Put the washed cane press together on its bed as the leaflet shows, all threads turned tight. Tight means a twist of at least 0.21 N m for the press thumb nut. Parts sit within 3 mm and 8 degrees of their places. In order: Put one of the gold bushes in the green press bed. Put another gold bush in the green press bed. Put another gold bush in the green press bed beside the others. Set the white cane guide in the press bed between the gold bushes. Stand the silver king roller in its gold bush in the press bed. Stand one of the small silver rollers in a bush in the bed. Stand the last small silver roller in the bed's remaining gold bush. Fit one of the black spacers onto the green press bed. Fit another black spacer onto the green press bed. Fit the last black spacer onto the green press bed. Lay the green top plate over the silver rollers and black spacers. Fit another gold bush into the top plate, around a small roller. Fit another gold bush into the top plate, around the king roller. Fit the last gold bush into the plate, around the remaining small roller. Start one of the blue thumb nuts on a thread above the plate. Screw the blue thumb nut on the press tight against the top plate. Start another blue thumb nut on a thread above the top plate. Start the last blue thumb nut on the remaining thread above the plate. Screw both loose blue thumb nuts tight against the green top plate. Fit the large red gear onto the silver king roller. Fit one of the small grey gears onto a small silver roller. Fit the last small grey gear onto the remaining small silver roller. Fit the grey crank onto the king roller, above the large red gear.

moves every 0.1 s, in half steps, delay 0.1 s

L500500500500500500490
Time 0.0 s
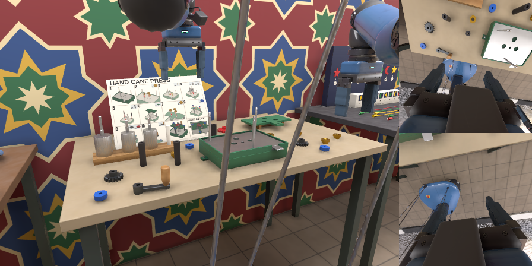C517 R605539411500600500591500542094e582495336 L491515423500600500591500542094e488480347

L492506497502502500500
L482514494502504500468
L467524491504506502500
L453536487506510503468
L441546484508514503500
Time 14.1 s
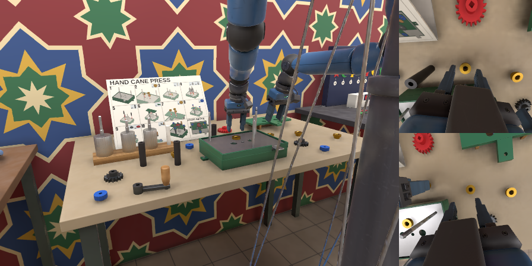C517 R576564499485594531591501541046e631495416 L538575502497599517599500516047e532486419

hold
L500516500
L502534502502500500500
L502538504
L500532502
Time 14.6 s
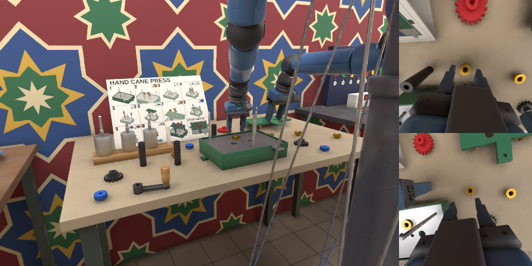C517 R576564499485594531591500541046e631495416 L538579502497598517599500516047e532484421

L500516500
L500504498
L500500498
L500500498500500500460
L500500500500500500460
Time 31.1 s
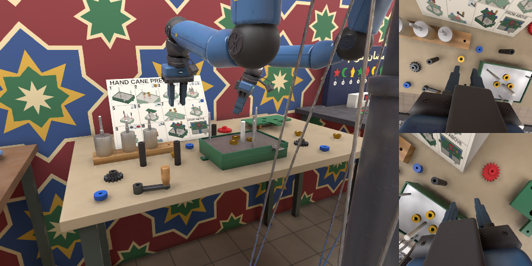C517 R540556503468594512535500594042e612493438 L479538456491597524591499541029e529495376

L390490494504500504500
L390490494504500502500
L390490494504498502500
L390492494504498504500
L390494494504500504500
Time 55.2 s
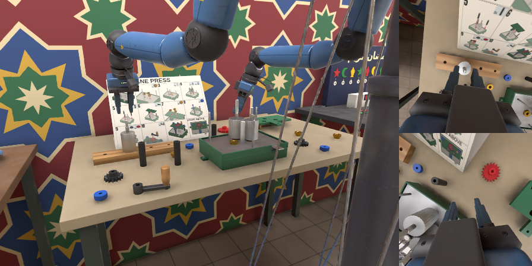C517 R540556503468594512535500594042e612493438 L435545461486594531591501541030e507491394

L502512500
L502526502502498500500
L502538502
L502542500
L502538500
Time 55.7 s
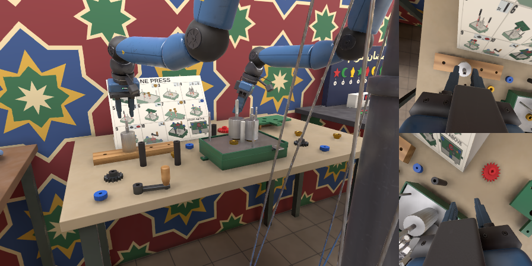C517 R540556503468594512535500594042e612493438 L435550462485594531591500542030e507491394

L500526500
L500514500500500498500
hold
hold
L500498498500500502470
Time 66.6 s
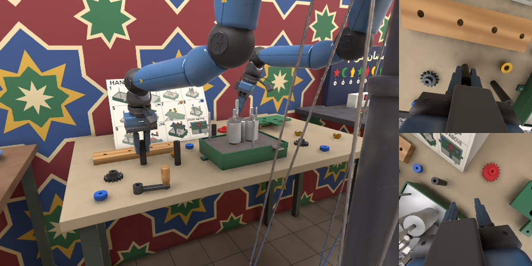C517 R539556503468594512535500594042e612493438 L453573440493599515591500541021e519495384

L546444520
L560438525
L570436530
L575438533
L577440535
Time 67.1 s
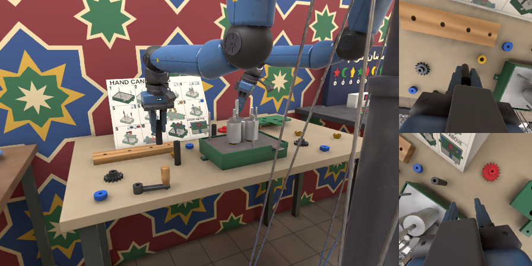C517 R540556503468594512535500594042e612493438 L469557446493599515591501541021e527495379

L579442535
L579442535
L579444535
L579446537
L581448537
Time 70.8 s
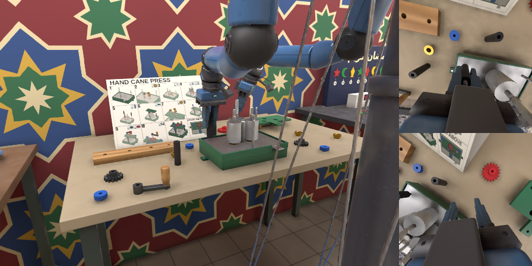C517 R540556503468594512535500594042e612493438 L509561464493599515591500541021e528495377

L500508500
hold
hold
hold
hold
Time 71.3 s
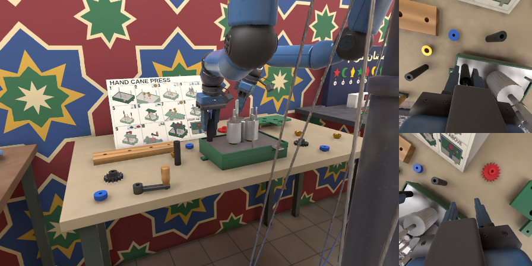C517 R540556503468594512535500594042e612493438 L509563464493599515591500541032e528495377

R498498500 L500496498
R488498495 L500482498
R475496488500500500497 L500466500
R457494482 L500450500
R444492477 L498440498500500500503
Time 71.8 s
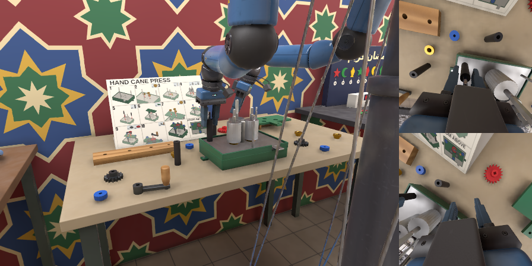C517 R536556502468594512535500594042e611493438 L509558464493599516591500541032e528495377

R432494472 L491434493
R426496469500502502500 L481434484500500500507
R430502472 L464448471
R444508475 L447466459500500500503
R463514483 L434490448
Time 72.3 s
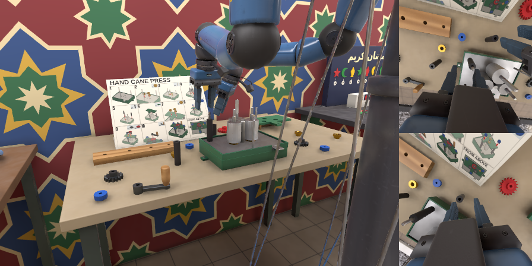C517 R517555494468594512536500593039e602490440 L503542459493598516591500540040e529495374

R481518490 L425510439
R492510497 L427530441
L434544448
L449556461
L468562473
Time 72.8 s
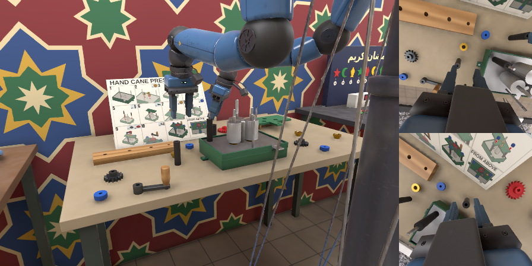C517 R513558492468594512536500593039e598489441 L485548445494598516591499541040e533495370

L483556486
L494540495500500502500
R500500498 L498520498
hold
hold
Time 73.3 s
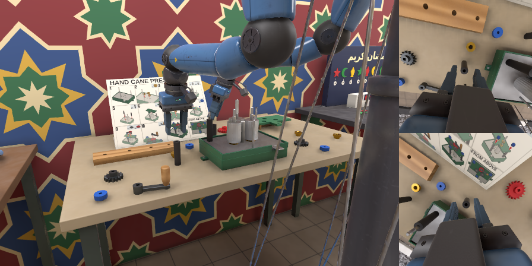C517 R513558492468594512536500593039e598489441 L481559442493598516592500540040e534495370

hold
R500512500
R498528500500500498500
R498538500
R498544500
R500546500
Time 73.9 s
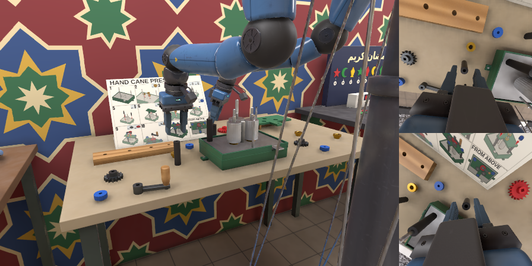C517 R513563492468594512536500593039e596488442 L481559442493598516591500540040e535495370

R502544500
R500536500
R500526500
R500514498
hold
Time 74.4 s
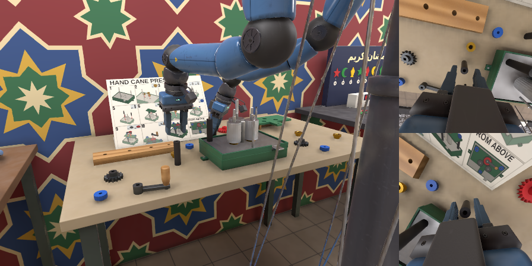C517 R513574492468594512536500593039e592486445 L481559442493598516591500540040e535495370

hold
R500500500500500500461
hold
hold
hold
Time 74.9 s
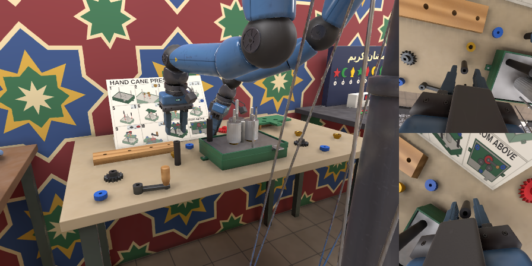C517 R513575492468594512536500593030e592486445 L481559442493598516591500540040e535495370

hold
hold
R502496500
R504482500500504500500
R508466503500510500500
R523448508500518500500
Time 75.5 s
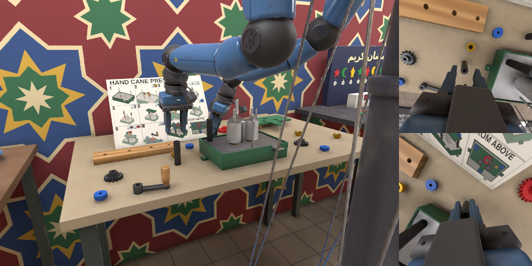C517 R513573492468594513537500593021e593486444 L481559442493598516591500540040e535495370

R543436514500526500500
R561430519500532500500
R570428520500536500500
R577426515500536500500
R578426505500536500500
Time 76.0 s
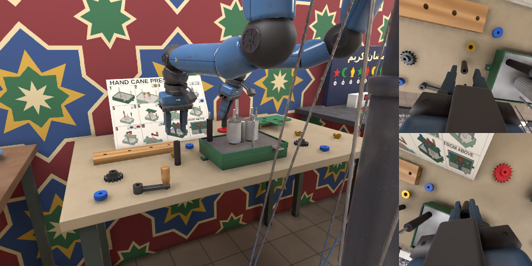C517 R526556496472594520559500580021e606492437 L481559442493598516591500540040e535495370

R575428491500536498500
R572428476500536498500
R565434466500536500500
R560442459498532500500
R549460462498526498500
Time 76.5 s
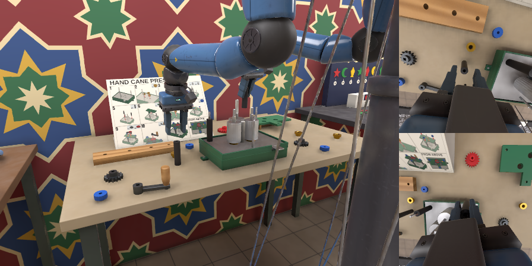C517 R546536492480594528583500556021e620495427 L481559442493598516591500540040e535495370

R539482469500520498500
R524504480500514500500
R511518491500508500500
R504516496
R500506500500502500500
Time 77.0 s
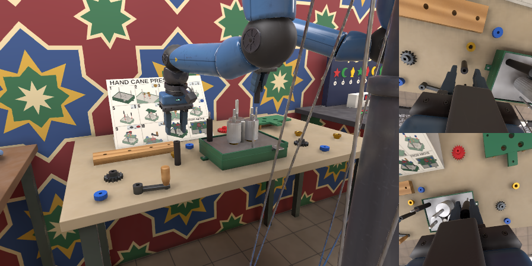C517 R555533485486594531591500541021e627495422 L481559442493598516591500540040e535495370

hold
hold
hold
R500502500
R498506498
R498508498
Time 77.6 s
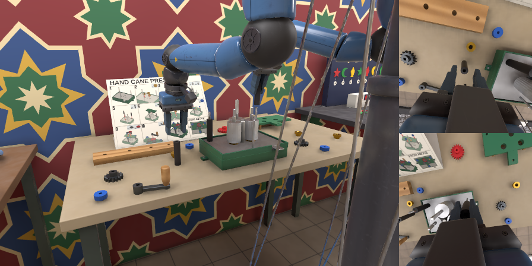C517 R555534485486594531591500540021e627495422 L481559442493598516591500540040e535495370

R500508500
R502508500
R500508500
R500506500
R500506500
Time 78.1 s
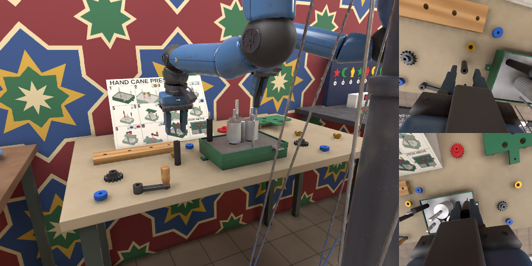C517 R555536485486594531591500540021e627495422 L481559442493598516591500540040e535495370

hold
hold
hold
R500516498 L502512496
R500534498 L503526494
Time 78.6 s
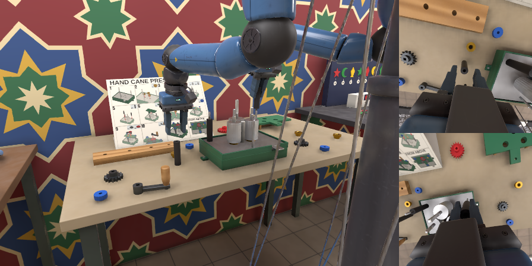C517 R555537485486594531591500540021e627495422 L481559442493598516591500540040e535495370

R502552500 L503538494
R502566500 L500544496
R500570498 L500546498
R500566498 L500544500
R502554498 L500538500
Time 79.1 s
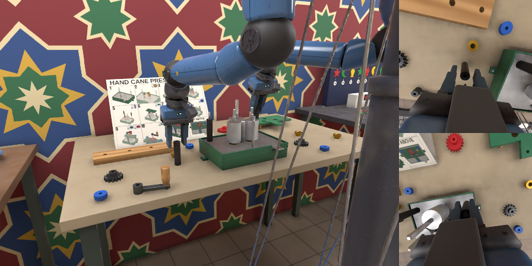C517 R554553485486594532591500540021e628495421 L482570441493598516591500540040e534495370

R502540496 L500528498
R502526496 L500512498
R502516496
R502508496
L502500500
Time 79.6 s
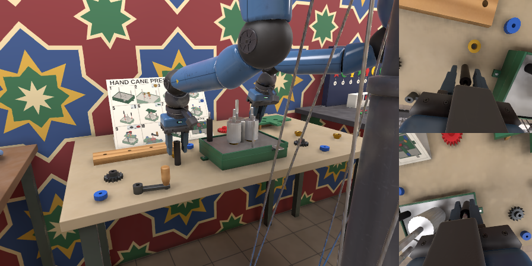C517 R554562486486594531591500540021e628495421 L482575441493598516591500540040e533495371

hold
R502500496500500500511 L500498500500500500460
hold
hold
L500500498
hold
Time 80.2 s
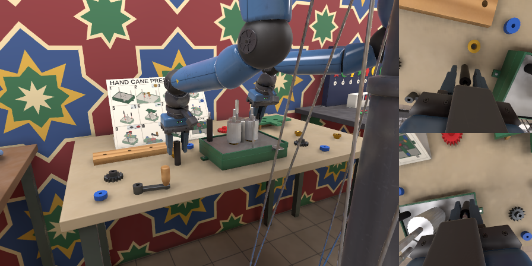C517 R554562486486594531591500540021e627495421 L482575441493598516591500540035e533495371

hold
hold
hold
hold
hold
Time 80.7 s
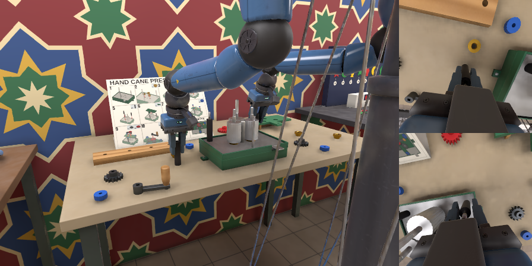C517 R555562485486594531591500540032e628495421 L482576441493598516591500540021e533495371

R500496500 L502496500
R500482500 L506484501
R500464500 L512468501
R500448500 L532452503
R500440504500500500505 L552444503
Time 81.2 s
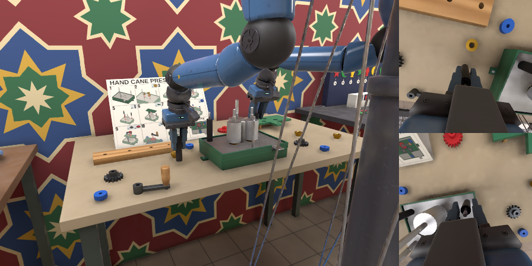C517 R555557485486594531591500540032e628495421 L484571441493598516591500541021e534495370

R500448520502500500500 L568438504
R498464540504500500512 L580438505
R498488564504500500500 L584438507
R501506582504500502520 L586440508
R520520588506500503500 L586442508
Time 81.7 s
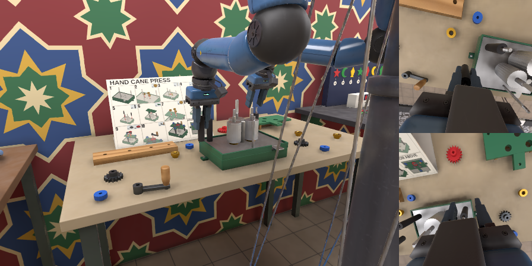C517 R555548496485593533591500541050e625495424 L504553442492598516591501541021e536493358

R542526588506500503500 L588444508
R561528582508500503500 L590444508
R574528573508500503500 L592446506
R583530565508500503500 L592448506
R585530562508500503500 L588454508
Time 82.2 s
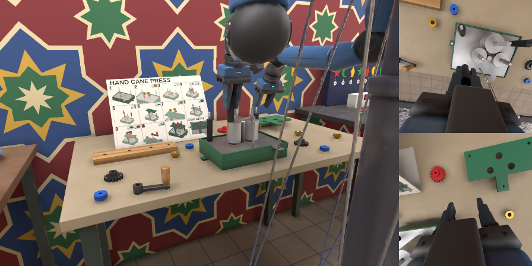C517 R569555518483591538591500541053e622495428 L528538444492598516591501541021e527492355

R587532560508500503500 L576466507
R583536558508502503500 L560480505
R576538551506502503500 L540500504
R563540542506500501500 L522514504
R542536528504500500500 L508512501
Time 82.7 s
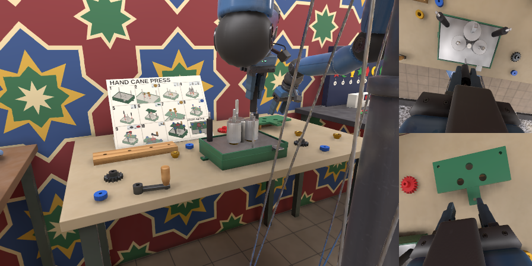C517 R591565534480588544591501541053e623495432 L545533445493598516591500541021e522494362

R523530514504500500500
R510518503
L500500500
hold
hold
hold
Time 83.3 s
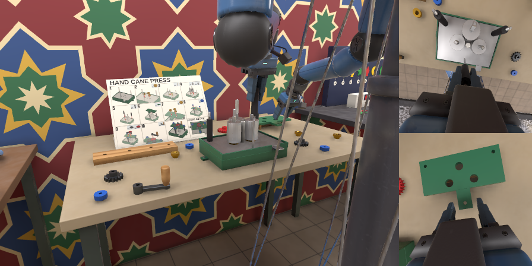C517 R596570536480587546591500541053e623494435 L545534445493598516591500540021e522494363

L500502500
L500506500
L500508500
L500508500
L500508500
L500508500
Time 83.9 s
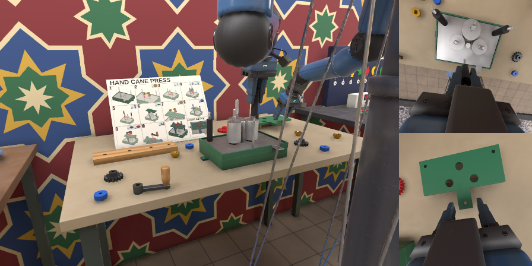C517 R596570536480587546591500541053e623494435 L545536445493598516591500540021e522494363

L500508500
L500506500
hold
L500500500
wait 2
R493508507 L500516500
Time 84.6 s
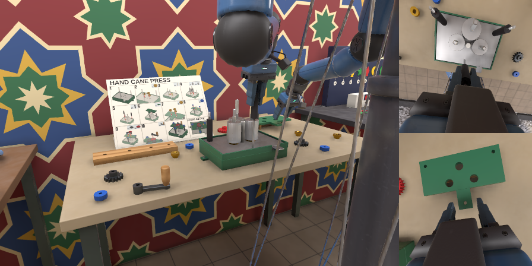C517 R596570536480587546591500541053e623494435 L545538445493598516591500540021e522494362

R489518515 L500534500
R488528517 L500552500
R491534515 L500564500
R491536515 L500570500
R493534515500500502500 L502566498
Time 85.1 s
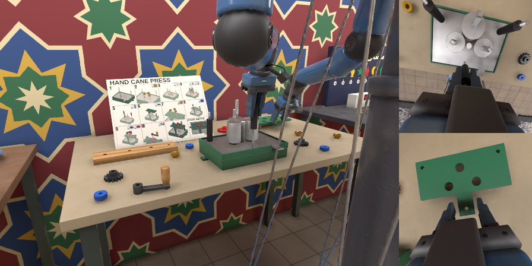C517 R593576540480587546591500541053e622493442 L545549445493599516591500541021e522493361

R495528514 L502552498
R495522514 L500538500
R495510512 L500526500500500500500
R495498508 L500516500
L500506500
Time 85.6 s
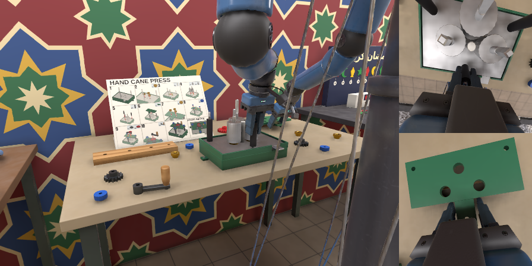C517 R592583544479586546591501541053e619491451 L545562445493598516591500540021e522494362

hold
hold
R500498502500500500460 L500500500500500500511
R500498502500500500460
R500498502500500500460
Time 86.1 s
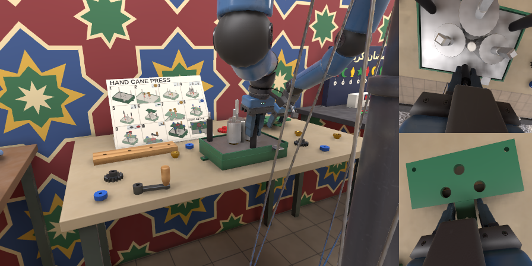C517 R591583544479587545591501541053e619490451 L545563445493599516591500540021e522494362

hold
hold
R500500500500500500490
R500498500500500500490 L500490498
R500494500500500500490 L500474498
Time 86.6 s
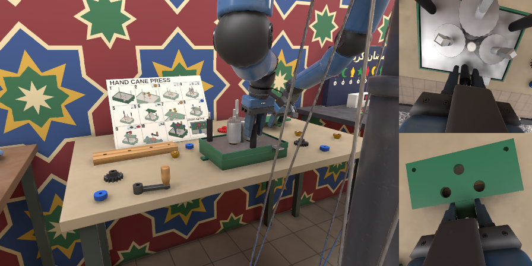C517 R591583544479587545591501541044e619490451 L545563445493599516591500540032e522494362

R500490500 L500458500
R498486500 L500444500
R498482500 L494432501498500500505
R500480500 L485426507496500500500
R500482500 L471434515496500498509
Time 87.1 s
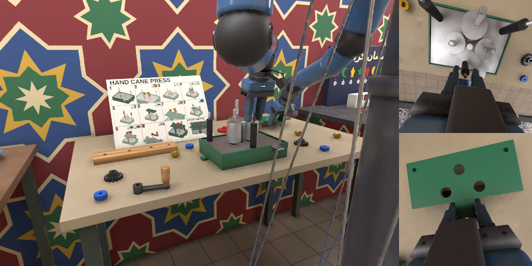C517 R591580544480588544591501541044e619491450 L544548446493599515592500540032e522493361

R500482498506500503500 L449448528494500497500
R500486498 L432466538494500499515
L420484547494500499500
L411502550494500497500
L411514552494500497500
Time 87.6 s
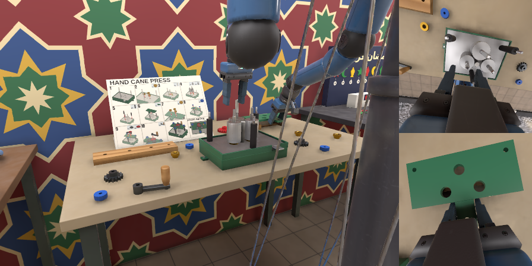C517 R591578544479587545591501541044e620491448 L527538456496599510592500540047e527495370

L411522550494498499500
R500494500 L411526550494498499500
L413534549494500499500
L418544547494500499500
L430554540496500500500
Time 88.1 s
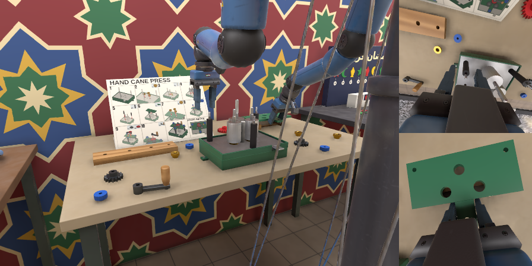C517 R591578544479587545591501541044e620491448 L503546470498600503591500541047e525495389

L447560529496500498500
L466558517496500500500
L483546509498500500500
L496528502
L500510498
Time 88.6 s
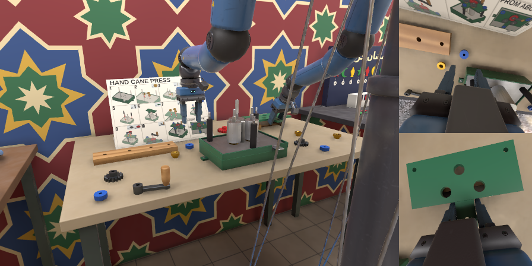C517 R591578545479587545591501541044e620491448 L493560476500600499591500541047e520492401

hold
hold
hold
hold
R498492500 L500500498
hold
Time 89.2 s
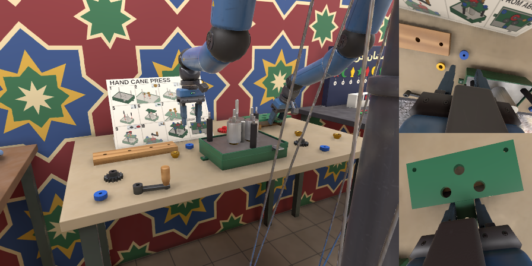C517 R591578544479587545591501541044e620491448 L493561476500600500591500541047e520492401

R500494498
hold
hold
R495486490
R490478479
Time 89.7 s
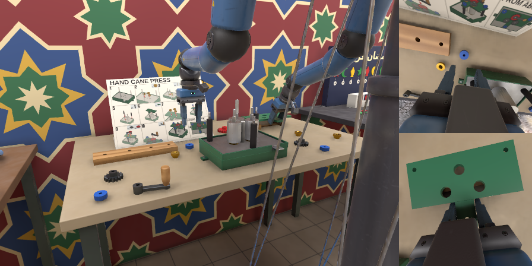C517 R591578544479587545591501541044e620491448 L493561476500600500591500541047e520492401

R485472467506500501500
R480464458
R475458446
R471450439
R466446431
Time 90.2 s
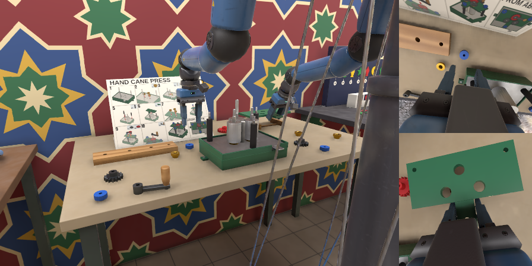C517 R586570533480587546591500540044e622494435 L493561476500600500591500541047e520492401

R462440426
R462440424
R462438424
R463440422
R463440422
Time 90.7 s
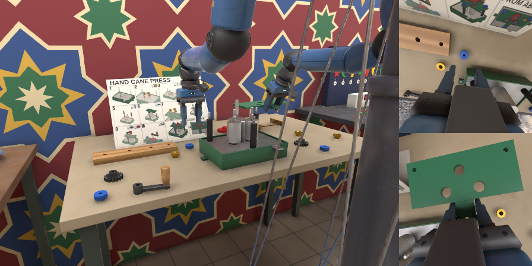C517 R576554512480586546592499540044e628495418 L493561476500600500591500541047e520492401

R462440424
R462440424
R464446431
R469452439
R474458450
